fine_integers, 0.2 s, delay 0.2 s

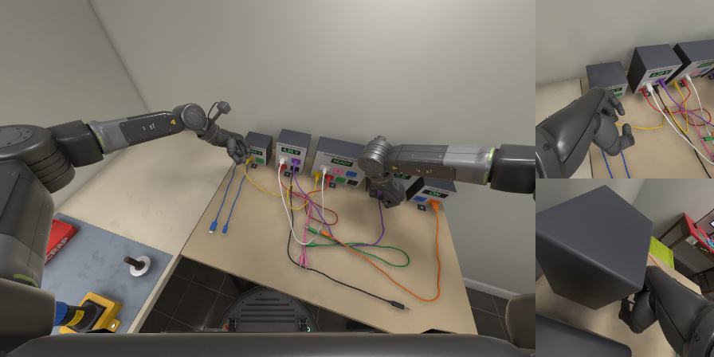R 434 -381 824, 10 2 -99, -37 -93 -6, 0, tips 15 38 106, 19 52 108, 7 45 62, -10 43 56, -22 42 51. L 526 71 913, -46 -49 -74, -88 32 34, 9, tips 18 -30 107, 18 -64 108, 7 -44 75, -10 -40 66, -21 -39 59. Base. Head 0 50. Camera 84 0 1386, 62 0 -79, 0 -100 0
43376,-38098,82432,-30387,5926,-1430,0,1510,3784,10625,1905,5184,10806,684,4500,6221,-1014,4333,5563,-2189,4161,5080,52616,7099,91284,14976,-18834,1281,877,1756,-2987,10675,1765,-6366,10770,667,-4363,7453,-970,-4019,6576,-2144,-3876,5936,0,0,0,12,8731

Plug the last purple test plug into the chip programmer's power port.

44752,-38439,82690,-30356,5918,-1542,0,1942,5133,9807,2219,3932,9920,684,4503,6213,-1027,4362,5540,-2133,4117,5114,52594,7105,91298,14970,-18823,1282,903,1757,-2981,10676,1794,-6350,10824,664,-4371,7471,-974,-4010,6577,-2077,-3955,5867,-5,1,-2,10,8726
